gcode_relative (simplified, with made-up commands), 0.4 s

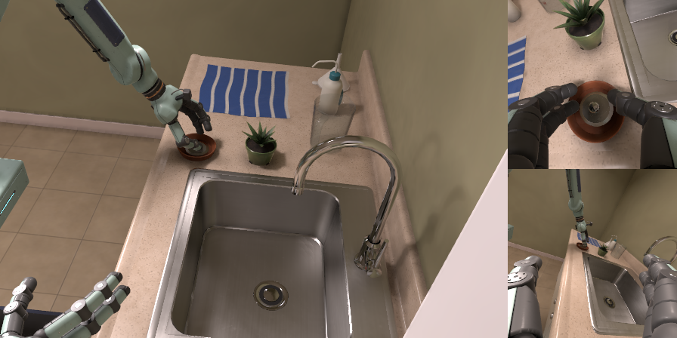R 498 -213 375, 20 98 -7, 92 -16 37, 152, tips 0 -92 177, 15 90 178, -15 90 178. L 615 412 230, 60 11 -79, -6 -98 -18, 45, tips 0 35 176, 15 -33 178, -15 -33 178. Camera 774 -651 1055, 0 75 -66, 99 7 8

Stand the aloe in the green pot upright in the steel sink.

T2 G91 G1 X23.1 Y-4.7 Z16.1 A-2.9 B-1.0 C4.1 S78.9
T2 M100 (thumb) 0.0 13.9 0.1
T2 M100 (index) 0.0 -13.7 0.0
T2 M100 (middle) 0.0 -14.3 0.0
